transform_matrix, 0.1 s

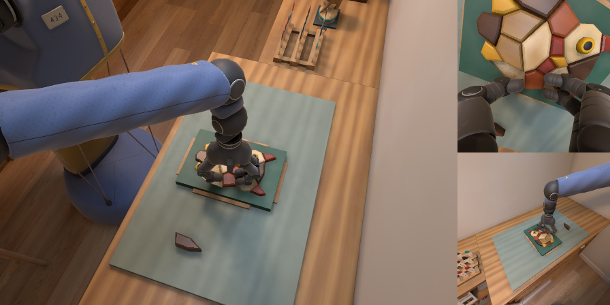R 755 -153 47, 0 0 -100, 86 51 0, 31, tips 0 -27 159, 15 27 160, -15 26 160. Base. Camera 980 -578 893, -26 49 -83, 88 47 0
matrix: -0.513 0.858 -0.002 0.755 0.858 0.513 -0.004 -0.153 -0.002 -0.004 -1.000 0.047; gripper: 0.031; thumb: 0.000 -0.027 0.159; index: 0.015 0.027 0.160; middle: -0.015 0.026 0.160
base: 0.000 0.000 0.000

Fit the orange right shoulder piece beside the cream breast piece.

gripper: 0.034; thumb: 0.000 -0.029 0.159; index: 0.015 0.028 0.160; middle: -0.015 0.028 0.160
